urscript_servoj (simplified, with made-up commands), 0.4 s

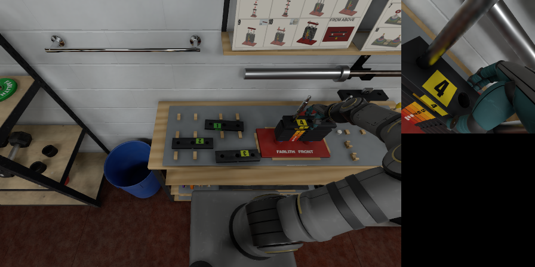R joints 85 38 49 104 -5 22 -43, 451 -287 196, -1 -1 -100, 100 -5 -1, 48, tips 12 9 104, 18 69 105, 4 72 105. Torso joints 588. Base. Head 0 57. Camera 12 156 787, 54 0 -84, 0 -100 0
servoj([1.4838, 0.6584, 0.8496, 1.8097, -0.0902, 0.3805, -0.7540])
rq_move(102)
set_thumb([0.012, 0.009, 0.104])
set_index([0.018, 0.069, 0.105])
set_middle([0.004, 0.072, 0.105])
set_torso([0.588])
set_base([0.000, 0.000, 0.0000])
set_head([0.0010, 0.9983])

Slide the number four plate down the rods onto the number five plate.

servoj([1.4730, 0.6776, 0.8348, 1.8189, -0.0975, 0.3517, -0.7577])
rq_move(149)
set_thumb([0.016, 0.051, 0.090])
set_index([0.017, 0.041, 0.098])
set_middle([0.004, 0.055, 0.102])
